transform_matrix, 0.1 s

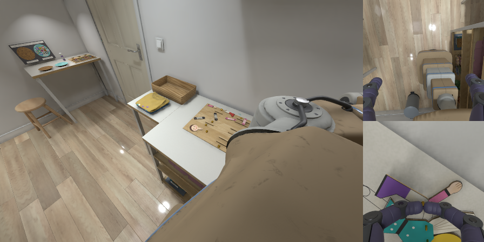R -179 -672 48, 0 0 -100, 55 -83 0, 0, tips 0 -9 130, 0 7 131. L 384 142 410, 0 0 -100, 0 -100 0, 126, tips 0 75 146, 0 -74 147. Base. Head -50 45. Camera 69 -66 585, 45 -54 -71, -77 -64 0
right matrix: 0.833 0.553 0.004 -0.179 0.553 -0.833 0.001 -0.672 0.004 0.002 -1.000 0.048; gripper: 0.000; thumb: 0.000 -0.009 0.130; index: 0.000 0.007 0.131
left matrix: 1.000 0.000 -0.001 0.384 0.000 -1.000 0.002 0.142 -0.001 -0.002 -1.000 0.410; gripper: 0.126; thumb: 0.000 0.075 0.146; index: 0.000 -0.074 0.147
base: 0.000 0.000 0.000
head: -0.874 0.785

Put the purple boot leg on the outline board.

right matrix: 0.833 0.553 0.004 -0.179 0.553 -0.833 0.000 -0.672 0.004 0.002 -1.000 0.047; thumb: 0.000 -0.001 0.125; index: 0.000 -0.006 0.123
left matrix: 1.000 0.000 -0.002 0.384 0.000 -1.000 0.002 0.142 -0.002 -0.002 -1.000 0.410
base: 0.000 0.006 -0.049
head: -0.871 0.785
